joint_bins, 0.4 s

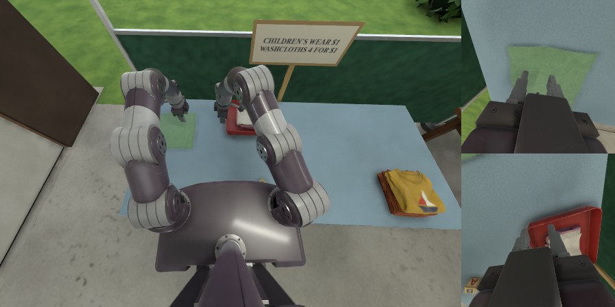R joints -23 66 -11 84 0 32 -59, 551 20 127, 14 6 -99, 98 -13 13, 41. L joints 6 49 24 66 0 33 -104, 575 239 118, 14 1 -99, -98 14 -13, 41. Torso joints 741. Base. Camera 3 -3 836, 42 -1 -91, -3 -100 0

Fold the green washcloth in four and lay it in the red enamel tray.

128 128 128 129 129 127 127 110 127 128 128 128 127 128 129 111 128 131 210 146
